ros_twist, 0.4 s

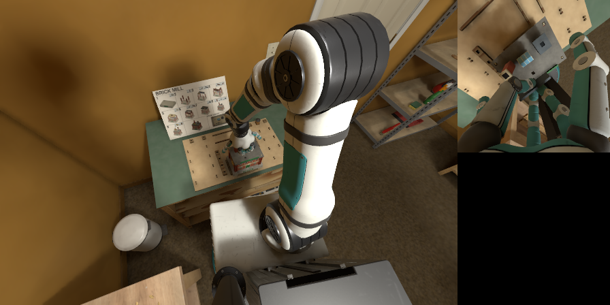R 431 32 211, 3 -19 -98, -98 -17 0, 3, tips 0 -8 146, 89 -29 145, 6 8 148, -7 9 147, -96 -31 142. Base. Camera 8 176 920, 50 -8 -86, -16 -99 0

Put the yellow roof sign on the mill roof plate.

twist: {linear: {x: -0.012, y: -0.018, z: -0.083}, angular: {x: 0.00, y: 0.00, z: 0.00}}
gripper: {position: 0.000}
thumb: {thumb_x: 0.000, thumb_y: 0.000, thumb_z: 0.000}
index: {index_x: 0.000, index_y: 0.000, index_z: 0.000}
middle: {middle_x: 0.000, middle_y: 0.000, middle_z: 0.000}
ring: {ring_x: 0.003, ring_y: 0.002, ring_z: 0.000}
little: {little_x: 0.000, little_y: 0.000, little_z: 0.000}
cmd_vel: {linear: {x: 0.000, y: 0.000}, angular: {z: 0.000}}
